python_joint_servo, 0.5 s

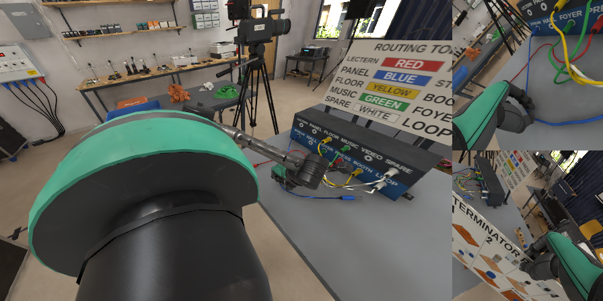R joints 137 45 -123 54 -42 80 141, 583 -330 372, -6 0 -100, 71 70 -5, 0, tips 16 40 125, 22 52 126, 5 51 123, -12 49 122, -27 49 108. L joints 52 75 -70 133 38 -106 130, 362 335 18, 1 1 -100, -28 -96 -1, 9, tips 15 -38 124, 24 -57 125, 8 -68 128, -10 -40 66, -22 -39 59. Torso joints 274. Base. Head 69 37. Camera 73 81 479, 23 74 -63, 93 -36 -9
right.servo_j([2.392, 0.778, -2.148, 0.937, -0.739, 1.399, 2.469])
right.gripper.move(0.000)
right.move_thumb(0.016, 0.040, 0.125)
right.move_index(0.022, 0.052, 0.126)
right.move_middle(0.005, 0.051, 0.123)
right.move_ring(-0.012, 0.049, 0.122)
right.move_little(-0.027, 0.049, 0.108)
left.servo_j([0.909, 1.306, -1.214, 2.320, 0.670, -1.852, 2.263])
left.gripper.move(0.009)
left.move_thumb(0.015, -0.038, 0.124)
left.move_index(0.024, -0.057, 0.125)
left.move_middle(0.008, -0.068, 0.128)
left.move_ring(-0.010, -0.040, 0.066)
left.move_little(-0.022, -0.039, 0.059)
torso.move(0.274)
base.move(0.000, 0.000, 0.000)
head.move(1.204, 0.652)

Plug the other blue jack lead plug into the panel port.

right.servo_j([2.400, 0.784, -2.148, 0.944, -0.741, 1.401, 2.471])
right.move_thumb(0.018, 0.073, 0.109)
right.move_index(0.018, 0.027, 0.113)
right.move_middle(0.005, 0.045, 0.121)
right.move_ring(-0.011, 0.043, 0.119)
left.servo_j([0.908, 1.274, -1.286, 2.457, 0.670, -1.956, 2.405])
left.gripper.move(0.003)
left.move_thumb(0.015, -0.037, 0.124)
left.move_middle(0.006, -0.050, 0.122)
left.move_little(-0.021, -0.039, 0.059)
head.move(1.203, 0.651)
